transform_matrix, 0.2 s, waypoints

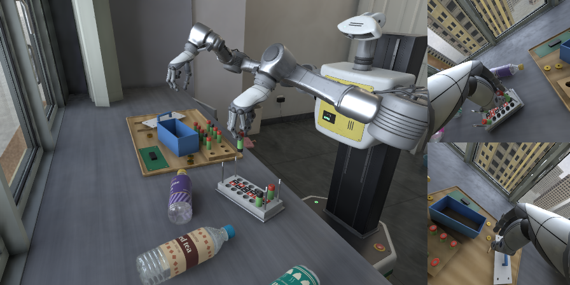R 628 -417 205, 0 0 -100, 100 0 0, 22, tips 15 31 134, 26 69 135, 7 69 135, -11 43 72. L 630 52 174, 0 0 -100, -100 -8 0, 10, tips 16 -37 134, 26 -63 135, 6 -63 135, -11 -46 60. Base. Camera 1076 702 521, -43 -79 -43, -88 48 0
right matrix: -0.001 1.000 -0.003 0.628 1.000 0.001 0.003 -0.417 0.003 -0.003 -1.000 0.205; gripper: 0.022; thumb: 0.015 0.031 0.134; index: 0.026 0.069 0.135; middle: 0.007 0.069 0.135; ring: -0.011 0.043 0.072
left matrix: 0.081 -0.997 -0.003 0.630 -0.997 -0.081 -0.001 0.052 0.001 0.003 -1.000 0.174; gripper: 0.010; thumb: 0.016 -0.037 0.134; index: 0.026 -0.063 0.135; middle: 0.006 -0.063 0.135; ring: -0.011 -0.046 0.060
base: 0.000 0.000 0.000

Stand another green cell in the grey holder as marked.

right matrix: 0.002 1.000 0.004 0.628 1.000 -0.002 -0.001 -0.417 -0.001 0.004 -1.000 0.206; index: 0.026 0.069 0.136; middle: 0.007 0.070 0.135
left matrix: 0.090 -0.996 -0.004 0.658 -0.996 -0.090 0.003 0.141 -0.003 0.004 -1.000 0.191; gripper: 0.000; thumb: 0.016 -0.048 0.131; index: 0.025 -0.058 0.134; middle: 0.006 -0.057 0.133
base: 0.000 0.001 0.000
